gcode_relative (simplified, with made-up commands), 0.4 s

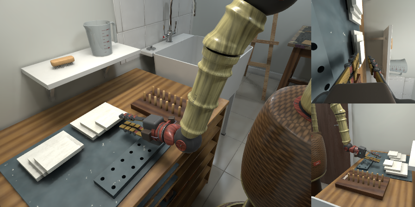R 557 316 829, 95 19 -23, 23 2 97, 30. Base. Camera 42 613 1310, 62 -55 -56, -67 -75 -1

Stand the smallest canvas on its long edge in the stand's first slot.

G91 G1 X0.4 Y6.0 Z-7.2 A-0.3 B-0.9 C0.8 S30.0
